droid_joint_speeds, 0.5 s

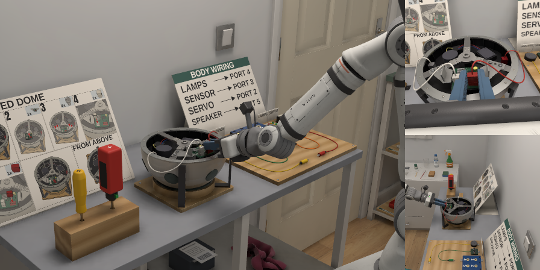R joints -41 6 135 -134 39 -29, 525 265 159, 92 19 -34, 20 -98 0, 17. Torso joints 387. Base. Camera -699 1090 795, 77 -50 -38, -53 -84 3

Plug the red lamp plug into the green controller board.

[0.00, 0.05, 0.02, -0.06, 0.05, 0.08, 1.00, 0.000, 0.000, 0.000, 0.000]
